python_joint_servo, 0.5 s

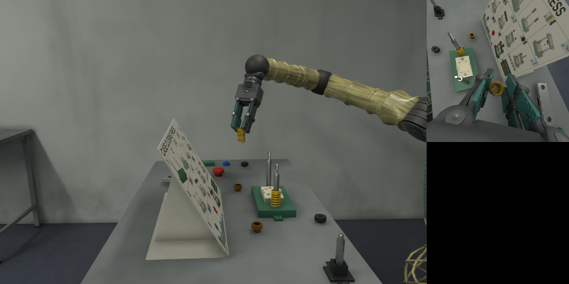R joints 129 73 67 114 111 66 -10, 688 -331 233, 35 42 -84, 77 -64 0, 27. Torso joints 456. Camera 946 785 439, -14 -96 -22, -99 15 -2
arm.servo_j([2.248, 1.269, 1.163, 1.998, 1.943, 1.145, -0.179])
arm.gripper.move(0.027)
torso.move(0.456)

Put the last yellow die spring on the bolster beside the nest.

arm.servo_j([2.354, 1.354, 1.156, 2.272, 1.806, 1.168, 0.215])
arm.gripper.move(0.011)
